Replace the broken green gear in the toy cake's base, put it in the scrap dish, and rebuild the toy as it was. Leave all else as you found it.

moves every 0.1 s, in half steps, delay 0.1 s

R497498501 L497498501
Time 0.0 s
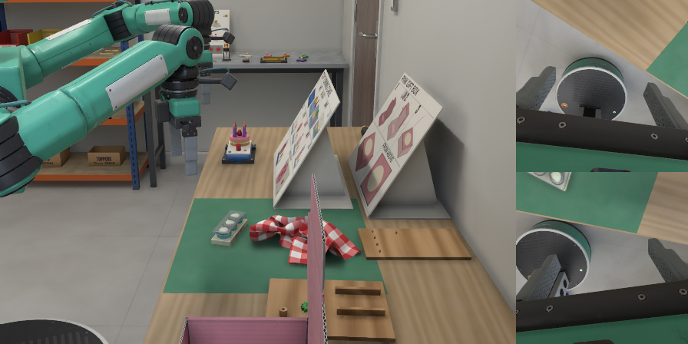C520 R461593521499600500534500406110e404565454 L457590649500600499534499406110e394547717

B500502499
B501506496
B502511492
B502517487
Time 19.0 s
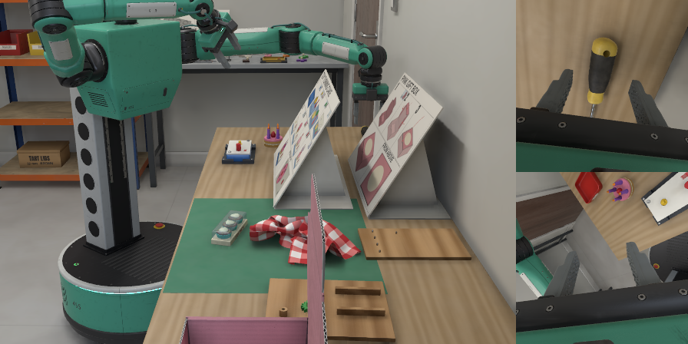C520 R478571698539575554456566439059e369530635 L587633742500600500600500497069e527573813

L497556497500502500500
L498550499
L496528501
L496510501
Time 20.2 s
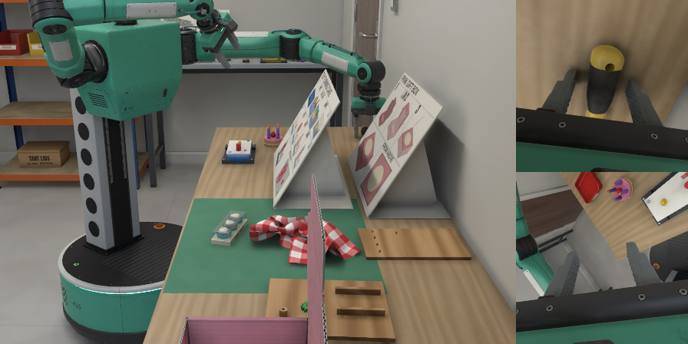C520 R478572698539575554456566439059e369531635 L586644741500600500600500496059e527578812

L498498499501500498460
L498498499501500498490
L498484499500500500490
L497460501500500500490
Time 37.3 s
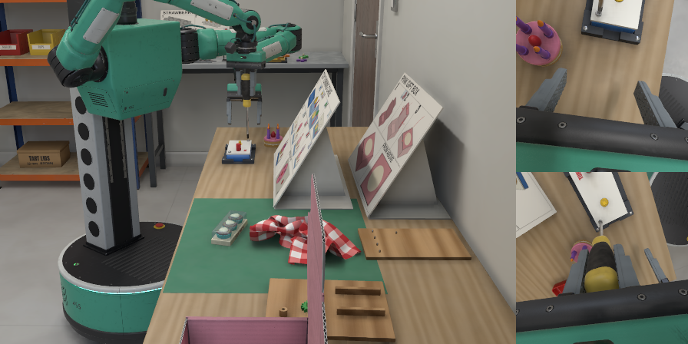C520 R487602711500600500409500541029e409513673 L484631735499586450400500502085e524576846

R497496501500522500500
hold
R496498499
R496500499
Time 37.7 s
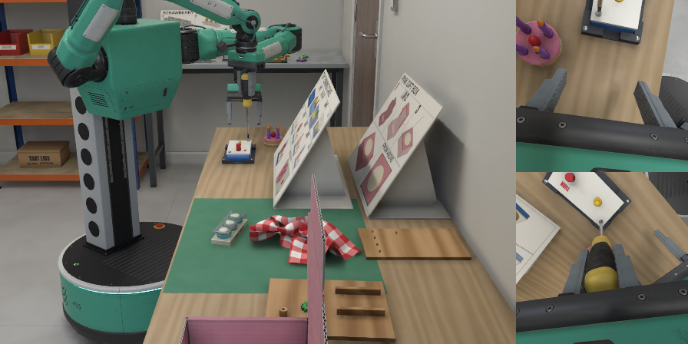C520 R487602711500600500423500564029e408511675 L484631735499586450400500502085e524576846

R498508499
R498516499
R497512501
hold
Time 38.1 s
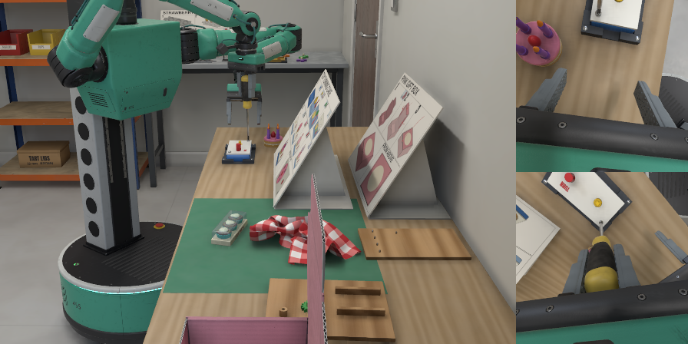C520 R487604711500600500423500564029e409512675 L484631735499586450400500502085e524576846

hold
R496506499
R496506499502492501500
R497506497500456500500e506518483
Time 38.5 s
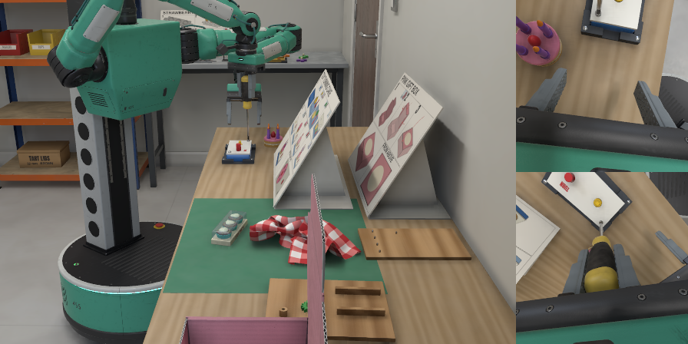C520 R487604711500600500423501564029e409512675 L484631735499586450400500502085e524576846

R497506497500418500500
R497506497501398503500e511542459
R499506496501392503500
R497506497501392503500e511544461
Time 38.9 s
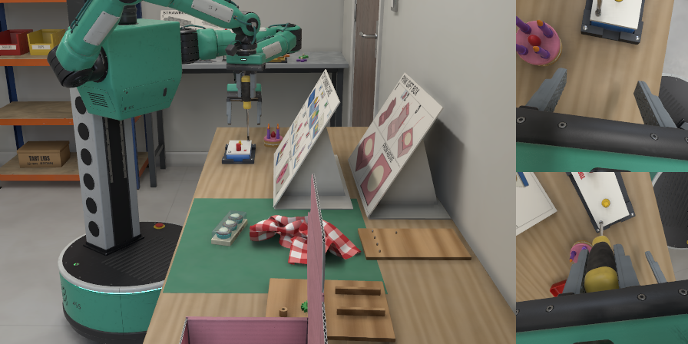C520 R487604711501600500402501519029e410517670 L484631735499586450400500502085e524576846

R497506497502392501500
R499506497501394503500e512544470
R498506499499394502500
R498506499499394502500e512542477
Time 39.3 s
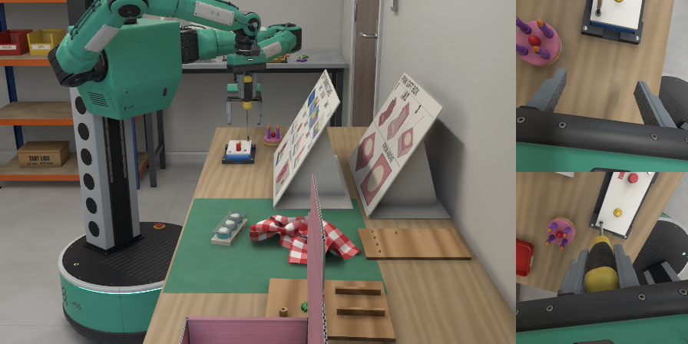C520 R487604710501600500417501444029e411525662 L484631735499586450400500502085e524576846

R498506499501394503500
R498506499501392503500e513540481
R498506499499392502500
R498506499499394502500e513538487
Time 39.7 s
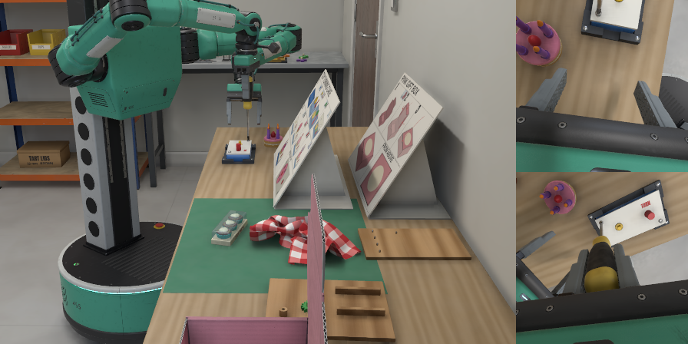C520 R488604711501600500481500402029e413532658 L484631735499586450400500502085e524576846

R498506499499392502500
R498506499499392502500e512536489
R498504499499394502500
R497504501499394502500e511530493
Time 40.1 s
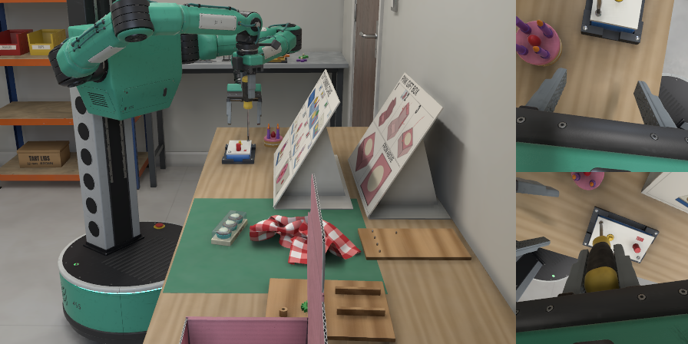C520 R488604711501600500556500417029e414539655 L484631735499586450400500502085e524576846

R496506501497392501500
R496504501497392501500e510528495
R496504501499394502500
R496504499499394502500e509528497
